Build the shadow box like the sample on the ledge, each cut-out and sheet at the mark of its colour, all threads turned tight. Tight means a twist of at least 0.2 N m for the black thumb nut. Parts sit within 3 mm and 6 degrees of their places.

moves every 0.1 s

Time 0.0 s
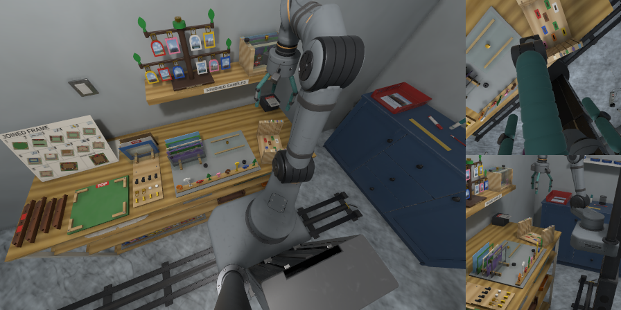C558 R539611385500600500594500535128e545542326

R500500500500500500460
R497508496500498500460
R492521490500495500460
R487532485500492500460
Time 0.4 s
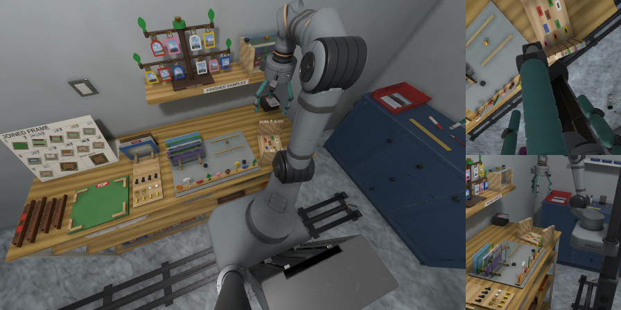C558 R537617382500600500592500539111e545542324

R484538482500490500460
R483542480500489500460
R483543480500488500460
R483542481500489501460
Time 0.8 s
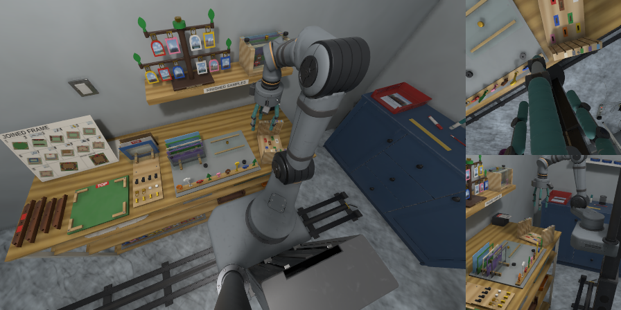C558 R530636373500600500584500555074e544541320

R483542480500489501460
R483542480500489500460
R483543481500489500467
R484544482500489501500
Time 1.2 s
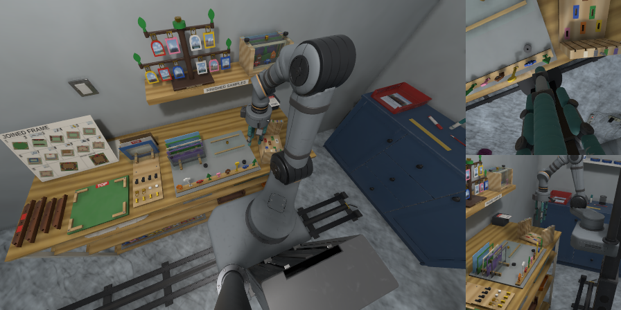C558 R524653366501600500575500566043e539541324

R486545484500490501500e487508522
R488547487501492501500e486515528
R490550489501493501500e483522531
R493555491500495501500e482533532
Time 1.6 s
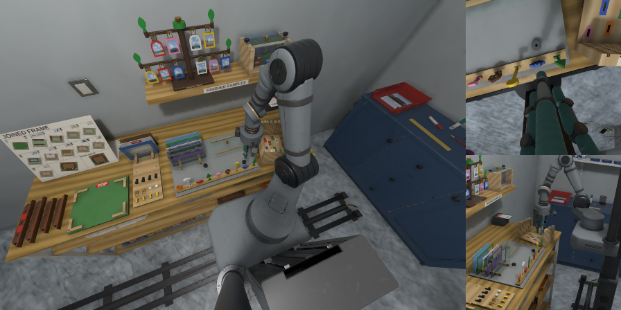C558 R518677359501600500565500576028e532548336

R495559495500497501500e483543530
R498553498e485543526
R499541500
R499525501
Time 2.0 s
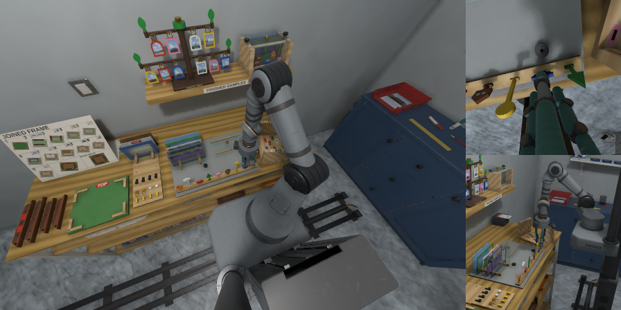C558 R517698358500600500564500577028e524565347

R500510501
hold
hold
R499500501
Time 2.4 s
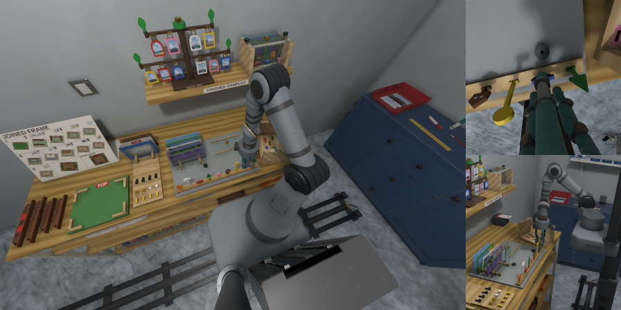C558 R517698358500600500564500577028e524567349

hold
R500502500
R501509499
R501516499
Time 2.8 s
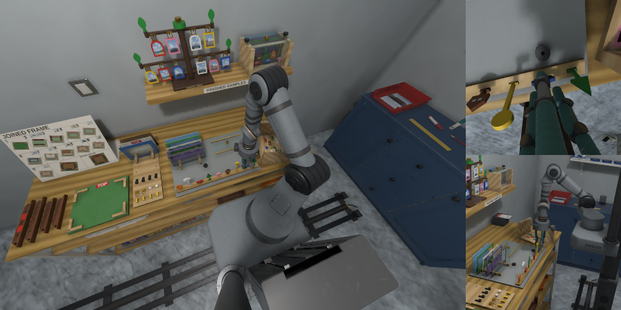C558 R517701358500600500564500577028e523569349

R500519500
R500517500
R500510500
Re510505484
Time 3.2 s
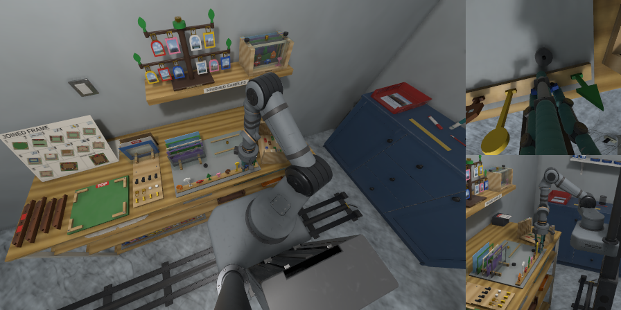C558 R517707358500600500564500577028e522575352

Re510502483
R500499500500499500472
hold
R500500500500500500500
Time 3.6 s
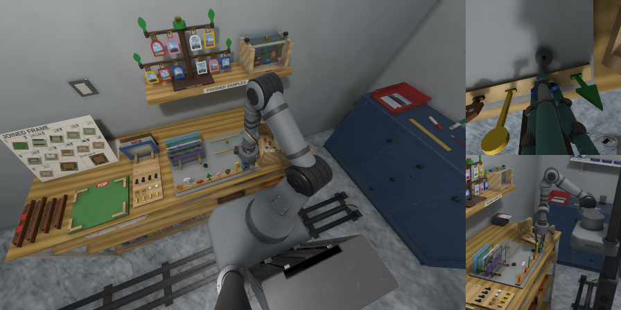C558 R517707358500600500564500577020e522575351

hold
hold
hold
hold
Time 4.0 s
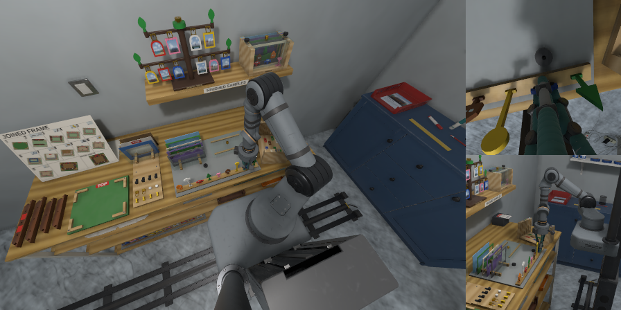C558 R517707358500600500564500577012e522575351

hold
hold
hold
R500486500
R500470500
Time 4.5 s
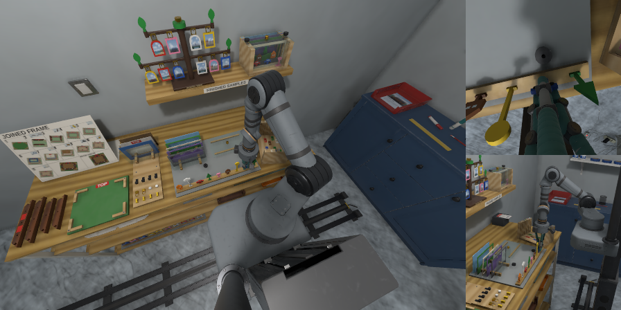C558 R517703358500600500564500577012e523573350

R500454500e522464469
R501443501500502500500
R505439504499507500500
R511442510498515501500
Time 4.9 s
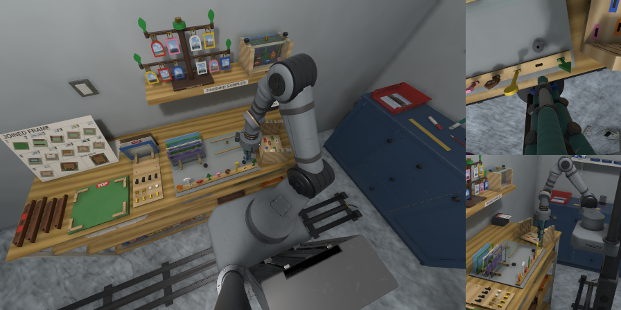C558 R518679359499600501569500572012e533556337

R519454521496527501500
R527469527495538502500
R531483531494544502500
R532494533494545501500
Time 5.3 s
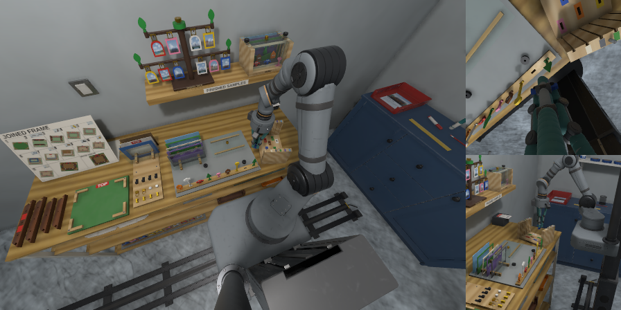C558 R530667371494600494597507523012e545550335

R532500533494545500500
R532501533493545500500
R532501532493545499500
R531503532493544498500
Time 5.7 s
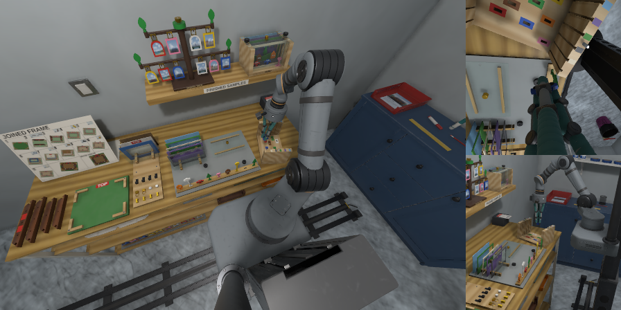C558 R543667385488599488590505456012e553556347

R530513531492542498500e519526528
R528526529492540498500e519533532
R520543520495528498500e514535529
R510555511498514498500e508537525
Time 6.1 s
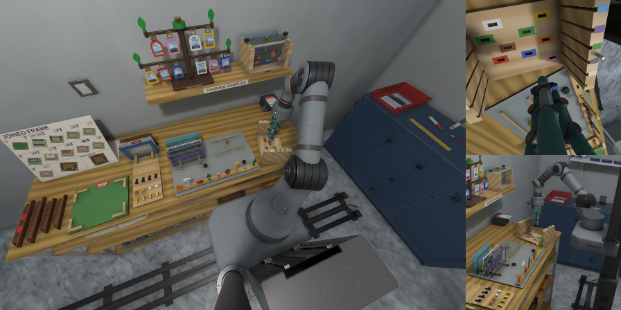C558 R553681396484597484558496419012e560570360

R503557504500505499500
R500553501
R499543500
R500531500
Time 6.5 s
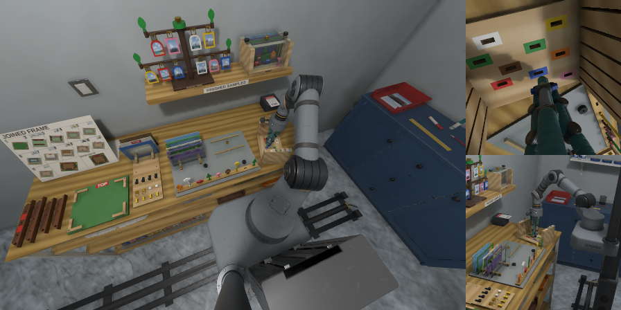C558 R554701396484597484556496417012e562585368

R500516500
hold
R499500499
hold
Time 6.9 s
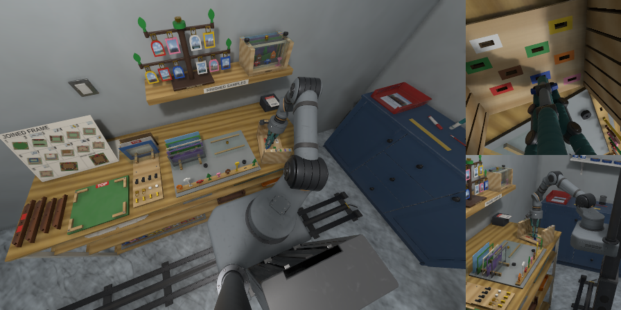C558 R554704396484598485556496417012e562587370

hold
R500502500
R500504499500500499500
R500504499
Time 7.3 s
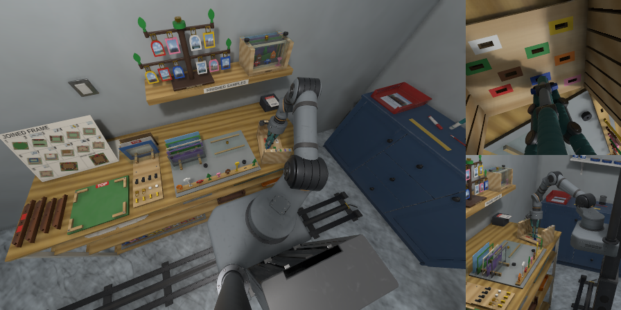C558 R554705396485598485556496417012e562588370

hold
R502501500
R503502500
R504502500
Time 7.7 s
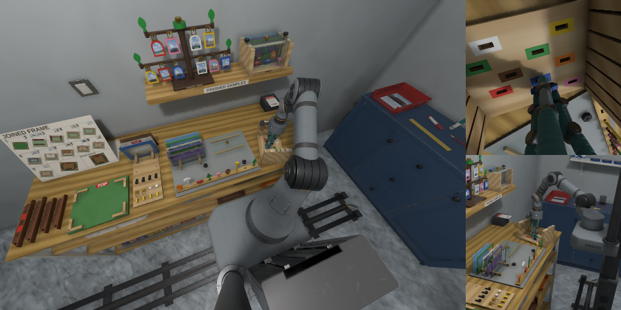C558 R554705396485598485556496417012e562588370

R504502501
R502502502
R501501503
R500501504501500499500
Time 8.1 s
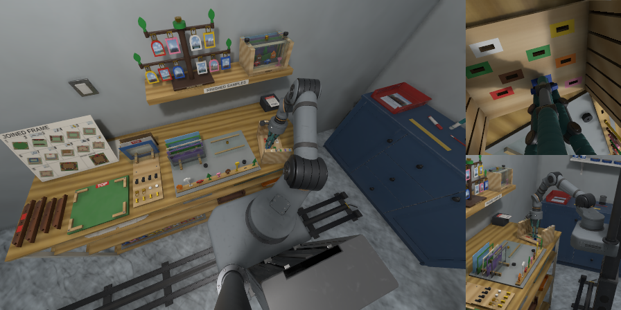C558 R555706397485598484556495417012e563589370

R500501503501500497500
R499502501502500495500
R499503500503500494500
hold
